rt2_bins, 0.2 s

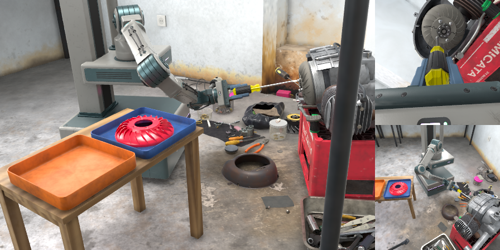R 552 1 372, 98 12 18, 22 -59 -78, 31. Base. Camera 746 -1589 952, -25 87 -42, 97 25 -6

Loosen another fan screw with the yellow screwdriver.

0 128 128 128 218 135 147 206 128 128 128
